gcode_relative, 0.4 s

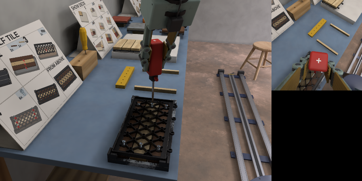R 655 81 156, 21 -37 -90, -87 -50 0, 41. Camera 563 777 452, 18 -85 -50, -98 -21 -1

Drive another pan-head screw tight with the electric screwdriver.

G91 G1 X0.2 Y0.2 Z-10.0 A0.4 B0.2 C0.0 S31.8
